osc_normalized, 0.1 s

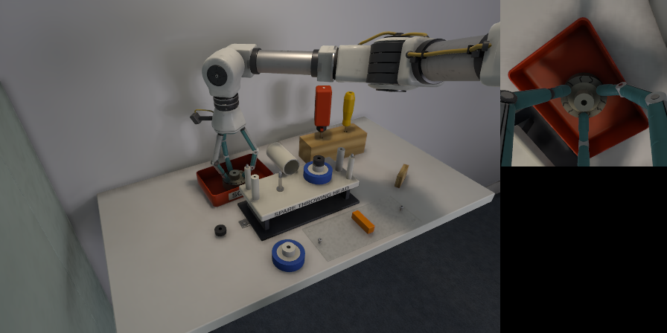R 579 -461 39, -1 -1 -100, -27 -96 1, 42, tips 0 -28 199, 24 14 200, -24 14 199. Base. Camera 260 207 586, 31 -75 -58, -94 -35 -4

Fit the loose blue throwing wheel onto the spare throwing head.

[-0.002, 0.001, 0.029, 0.000, 0.000, 0.000, 0.50, 0.000, 0.000, 0.000, 0.000, 0.000, 0.000, 0.000, 0.000, 0.000, 0.000, 0.000, 0.000]
